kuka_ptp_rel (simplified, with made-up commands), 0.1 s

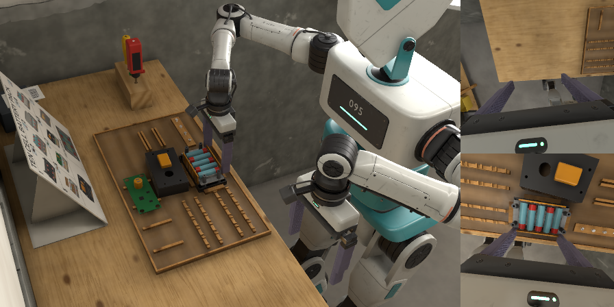R joints 85 68 -88 126 -93 89 62, 361 -279 58, 0 0 -100, -8 -100 0, 109. L joints 123 49 -100 97 -67 102 -131, 441 251 261, 0 0 -100, 0 -100 0, 128. Torso joints 370. Base. Camera 975 753 1154, -40 -62 -67, -86 50 5

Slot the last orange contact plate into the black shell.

R: GRIP(104.0)
